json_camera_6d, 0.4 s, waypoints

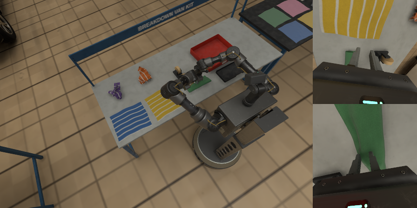R 394 -222 1615, 9 44 89, 45 78 -43, 24. L 227 -162 1475, -10 13 99, -49 -87 7, 28. Base. Camera 1407, -9 -45 -89
{"right": {"position": [0.394, -0.222, 1.615], "rotation": [0.889, -0.440, 0.129, 0.449, 0.782, -0.432], "gripper": 0.024}, "left": {"position": [0.227, -0.162, 1.475], "rotation": [-0.867, 0.475, -0.153, -0.488, -0.870, 0.065], "gripper": 0.028}, "base": [0.000, 0.000, 0.000]}

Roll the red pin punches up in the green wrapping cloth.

{"right": {"position": [0.394, -0.229, 1.605], "rotation": [0.889, -0.439, 0.128, 0.449, 0.783, -0.431], "gripper": 0.024}, "left": {"position": [0.227, -0.162, 1.474], "rotation": [-0.867, 0.475, -0.153, -0.488, -0.870, 0.065], "gripper": 0.028}, "base": [0.000, 0.000, 0.000]}
